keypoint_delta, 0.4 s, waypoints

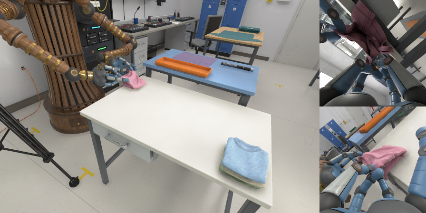R -244 472 1014, 78 24 57, -7 95 -31, 0, tips 0 -4 175, 139 0 161, 0 16 180, 22 0 138. L -185 474 1123, 86 14 -49, -12 99 7, 1, tips 0 5 176, -22 0 138, 0 -15 180, -52 0 179. Base. Camera 1231, 4 57 82, 100 -6 0

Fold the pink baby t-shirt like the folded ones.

R496520504499504498500496501t500503498i499500500m500486493r500500500 L496520504500495501499504501t500496498i500500500m500514492r500500500 B500500500
